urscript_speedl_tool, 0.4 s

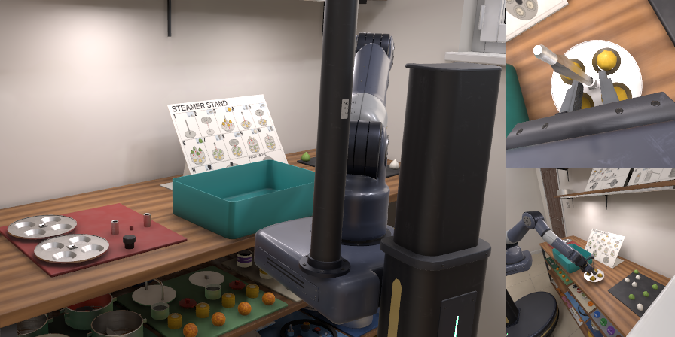R 277 485 1809, -35 78 51, 83 0 56, 28. Base. Camera 543, 1 26 97, 100 -3 0

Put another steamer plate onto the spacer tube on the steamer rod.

speedl(in_tool([-0.014, -0.022, -0.115, 0.03, 0.00, -0.03]), a=5)
rq_move(190)
set_base([0.000, -0.001, 0.000])
